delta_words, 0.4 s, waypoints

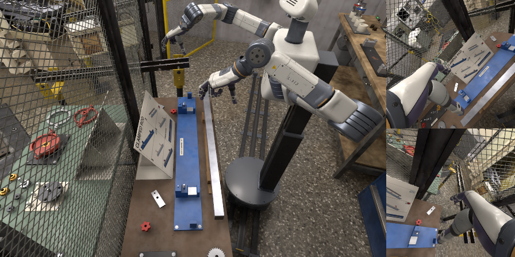R -99 550 1109, 0 100 0, -96 0 27, 96, tips 15 -12 123, 23 106 124, 6 106 125, -10 40 66, -21 39 60. L 94 483 617, 0 100 0, 96 0 -27, 96, tips 15 12 123, 23 -106 124, 6 -106 125, -10 -40 66, -21 -39 60. Base. Camera 985, 0 72 69, 100 -1 0

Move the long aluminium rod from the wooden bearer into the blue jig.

R up 1t500500500i499500500m499500500r500500500l501499500 L up 1t500500500i499500500m500500500r500500500l500500500 B500505507
